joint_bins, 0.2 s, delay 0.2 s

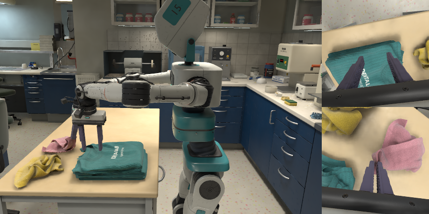R joints 82 12 -90 44 -97 70 8, 673 -120 895, 22 9 -97, 42 -91 1, 8. L joints 101 43 -105 94 103 -77 135, 493 190 972, -1 -14 -99, 100 -5 0, 60. Torso joints 399. Base. Camera 222 1250 1442, -2 -96 -26, -100 2 2

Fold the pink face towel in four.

128 128 128 128 128 128 128 14 128 128 128 128 128 128 128 119 128 128 128 128
